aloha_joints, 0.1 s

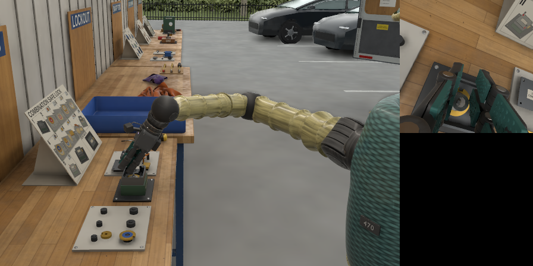R joints -48 86 -122 120 65 81 46, 627 -619 107, 48 -27 -84, -35 -93 10, 21. Torso joints 546. Base. Camera 961 608 660, -41 -85 -33, -90 43 2
[-0.831, 1.507, -2.136, 2.103, 1.136, 1.419, 0.805, 0.19, 0.546, 0.000, 0.000, 0.000]

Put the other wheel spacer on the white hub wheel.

[-0.831, 1.507, -2.136, 2.103, 1.136, 1.418, 0.806, 0.14, 0.546, 0.000, 0.000, 0.000]
